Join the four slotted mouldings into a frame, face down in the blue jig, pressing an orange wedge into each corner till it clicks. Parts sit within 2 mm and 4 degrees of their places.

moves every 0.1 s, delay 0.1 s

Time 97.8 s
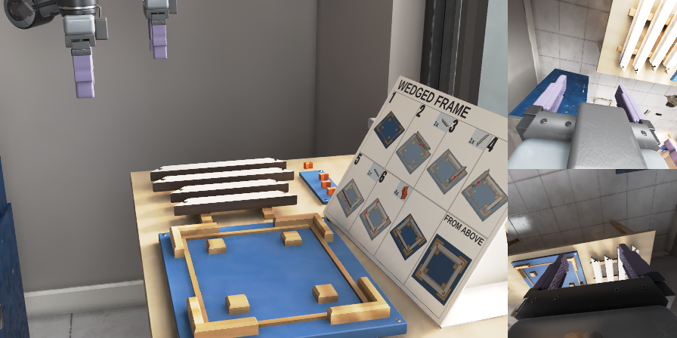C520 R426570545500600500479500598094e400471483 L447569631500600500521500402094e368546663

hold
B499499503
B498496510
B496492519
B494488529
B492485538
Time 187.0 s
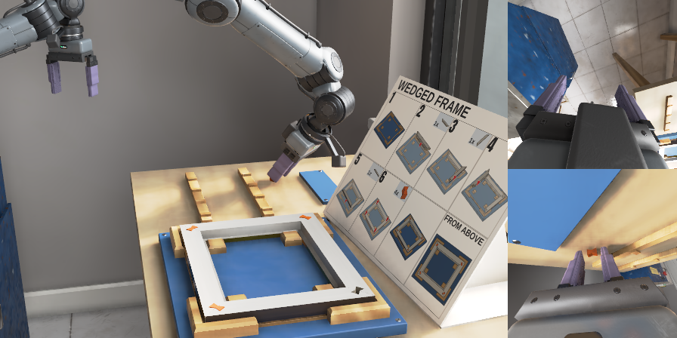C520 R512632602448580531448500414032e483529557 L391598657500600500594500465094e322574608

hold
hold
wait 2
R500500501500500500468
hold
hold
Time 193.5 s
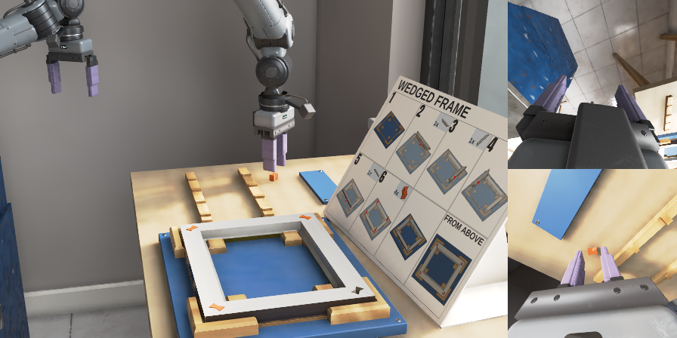C520 R511628602500600500449500414032e489513548 L391598657500600500594500465094e322574608

hold
hold
hold
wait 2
R499505500
R499509500
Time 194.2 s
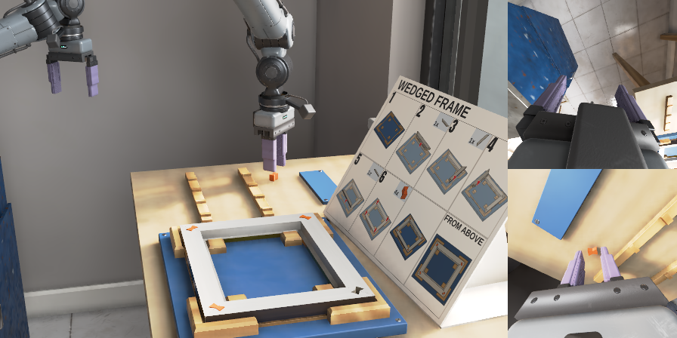C520 R511628602500600500448500414032e489513548 L391598657500600500594500465094e322574608

R499511500500501500500
R499510501
R499506501
R500502500
hold
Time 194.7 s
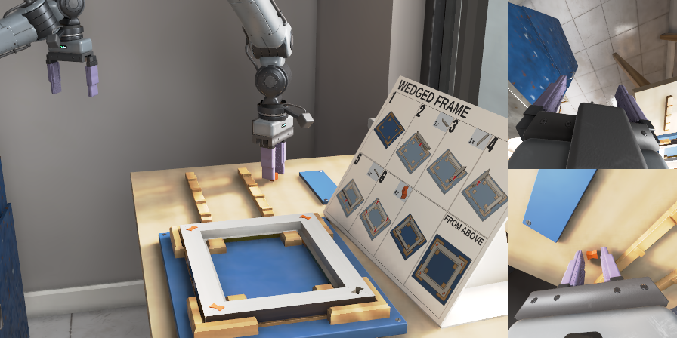C520 R510632603500600500448500415032e488516550 L391598657500600500594500465094e322574608

hold
hold
R500500500500500500468
hold
hold
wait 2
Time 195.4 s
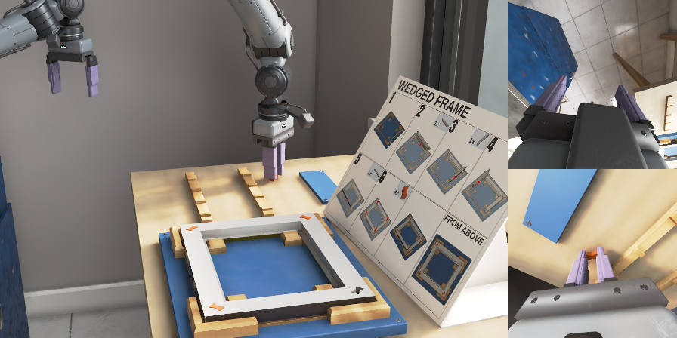C520 R511632603500600500448500415018e488516550 L391598657500600500594500465094e322574608

hold
hold
Re499507495
Re498512492
R500500499e498512492
Re498511493
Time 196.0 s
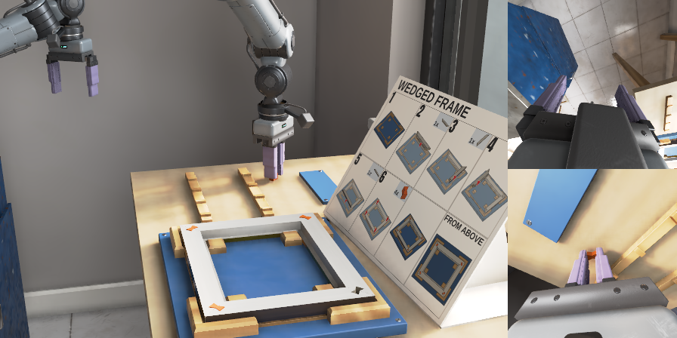C520 R511632603500600500448500415017e488518548 L391598657500600500594500465094e322574608

Re498511495
Re497511495
Re497512495
Re497511495
Re496513494
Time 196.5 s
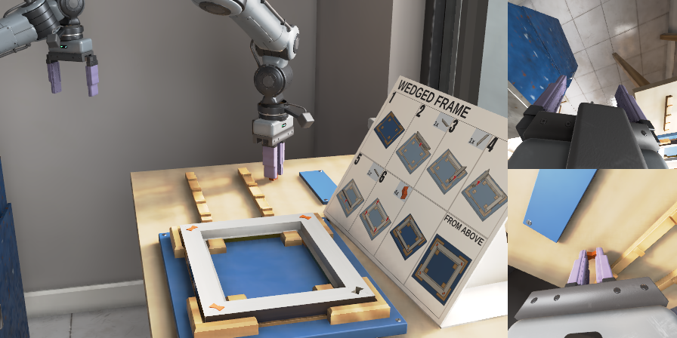C520 R511632603500600500448500415017e487524545 L391598657500600500594500465094e322574608

Re496513495
Re496512496
Re495513496
Re494514496
Re494514497
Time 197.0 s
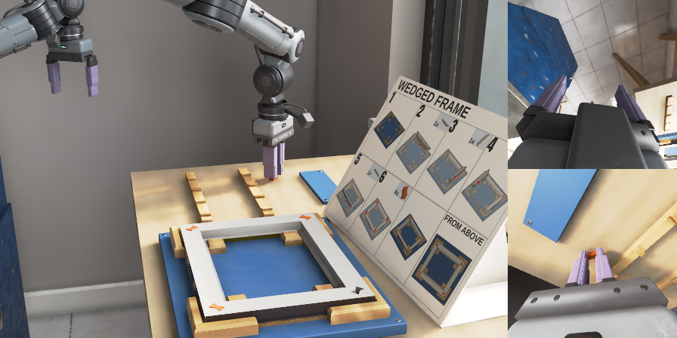C520 R511632603500600500448500415017e484531542 L391598657500600500594500465094e322574608

Re494514497
R500499500e494512497
R500494500e498503497
R500485500e503493496
R501473500e507485494
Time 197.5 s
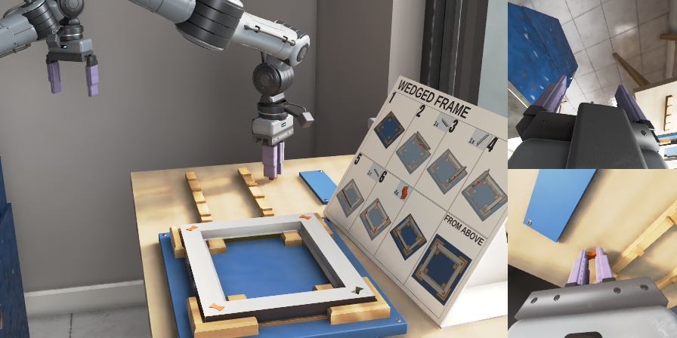C520 R510631603500600500448500415017e482537540 L391598657500600500594500465094e322574608

R501466498e508482492
R502473491e507483487
R503486480
R506496461
R510499446500501500500
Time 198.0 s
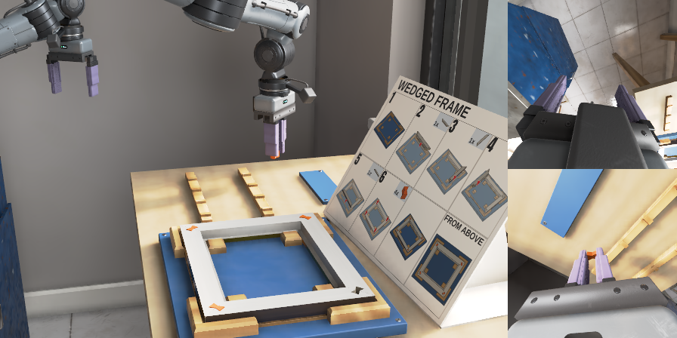C520 R511618598500600500448500415017e485528534 L391598657500600500594500465094e322574608

R512500439
R512500438
R511500438
R511499438
R512499438
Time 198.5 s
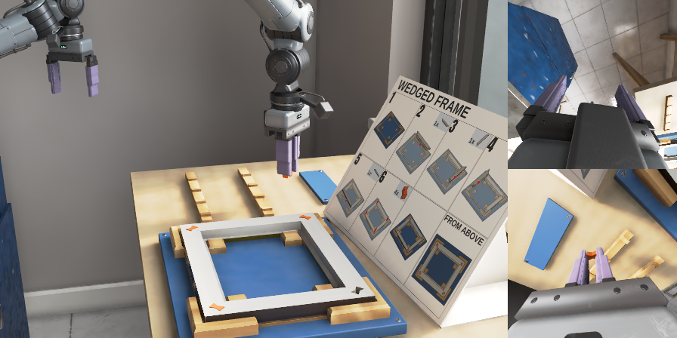C520 R517618566501600500447500415017e487503515 L391598657500600500594500465094e322574608

R512500438
R512500437
R512500437500501500500
R512500438
R511500438
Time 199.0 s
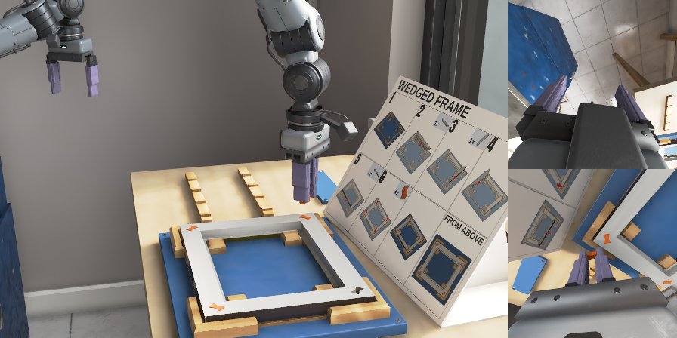C520 R523618535500600500447500415017e485484514 L391598657500600500594500465094e322574608

R511500437
R512500437
R512500437
R511501438500501500500
R511501438
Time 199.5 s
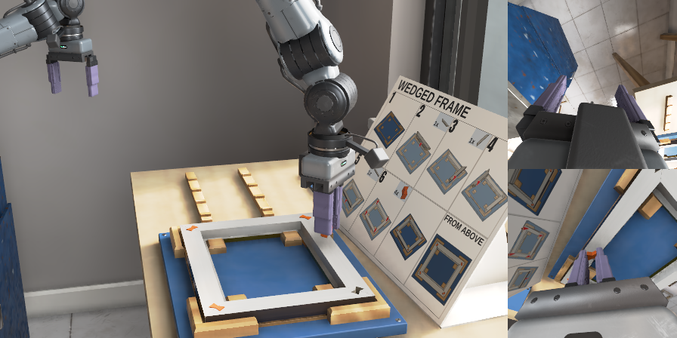C520 R529618497500600500446500416017e485486511 L391598657500600500594500465094e322574608

R511500439
R510500450
R508500463500500499500
R507501470
R504503480
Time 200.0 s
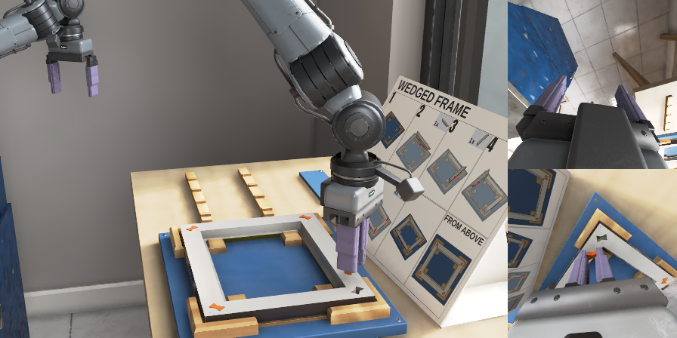C520 R534618469500600500445500416017e484501506 L391598657500600500594500465094e322574608

R500506491
R499504497
hold
hold
hold
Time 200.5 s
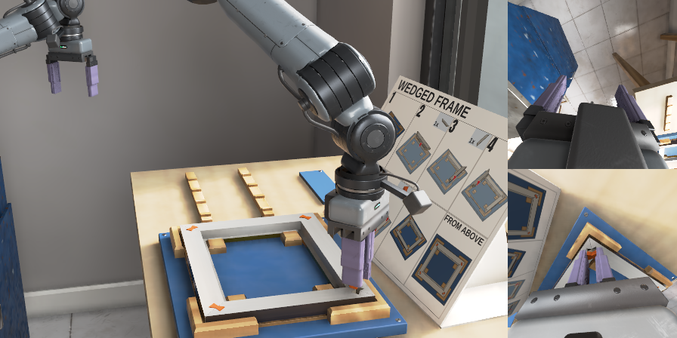C520 R535620462500600500445500416017e482513504 L391598657500600500594500465094e322574608

hold
hold
hold
R502503500501500500500
R502505499502500500500
R499506498
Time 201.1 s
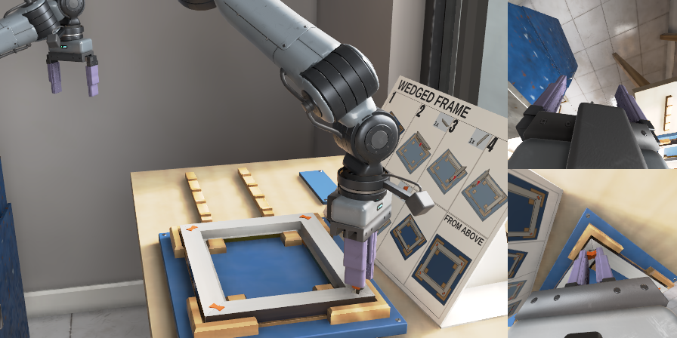C520 R536620462500600501446501416017e481515503 L391598657500600500594500465094e322574608

R500506499
R501506501
R500505500
R500503499
hold
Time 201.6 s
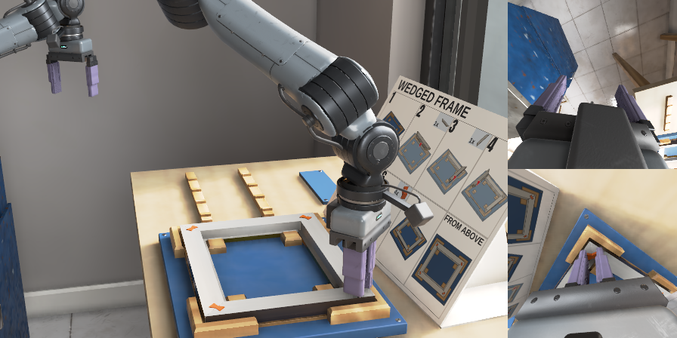C520 R536623462500600502445501416017e477522499 L391598657500600500594500465094e322574608

hold
hold
hold
R500500500500500500510
R500500500500500500508
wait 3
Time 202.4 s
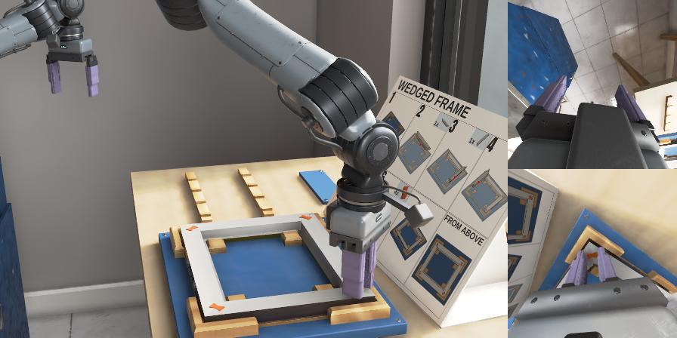C520 R536623462500600502445501416027e477522498 L391598657500600500594500465094e322574608

hold
R500498500
R500495500
R503494503
R505496508501500499500
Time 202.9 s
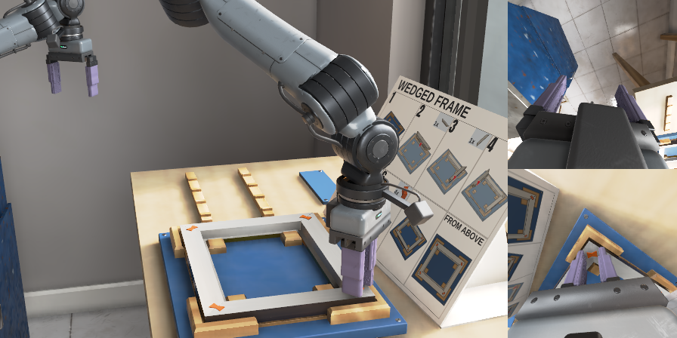C520 R536622462500600502445501416025e478521499 L391598657500600500594500465094e322574608

R505500510502500499500
R504502508
R502505504501500499500
R502508502
R500510500500500500500e491515492
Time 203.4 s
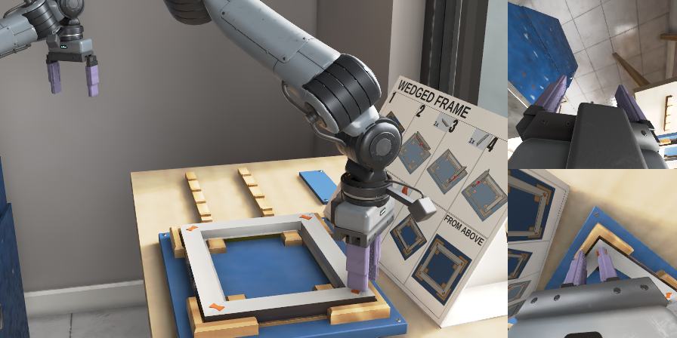C520 R538623465502600504446504416025e479520500 L391598657500600500594500465094e322574608

R500512500e490516492
R500512500e493513495
hold
hold
hold
